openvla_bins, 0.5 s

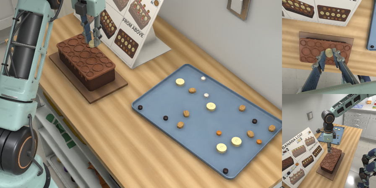R -166 -190 1450, 1 69 72, 86 37 -36, 25. Base. Camera 1066, 0 -69 -72

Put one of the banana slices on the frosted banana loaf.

73 103 164 128 123 123 45 128 128 128
